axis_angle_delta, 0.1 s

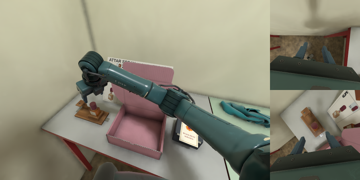R 530 88 205, 33 21 -92, 55 -84 1, 70. L 271 467 177, 24 25 -94, 72 -69 0, 50. Base. Head -13 39. Camera 113 -19 553, 76 -17 -63, -22 -98 0

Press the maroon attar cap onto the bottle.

done
